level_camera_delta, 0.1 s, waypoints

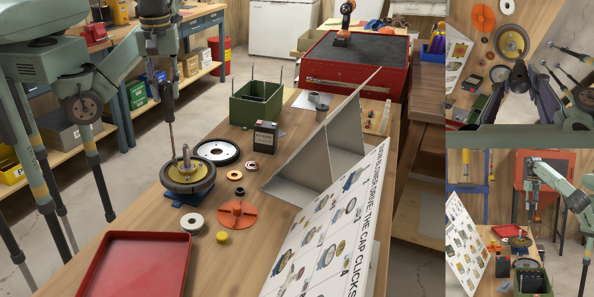R -141 285 728, 2 100 5, -100 2 -1, 31. Base. Camera 570, -1 53 85, 100 2 0

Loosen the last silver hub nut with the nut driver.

R500502501498440504491 B500500500
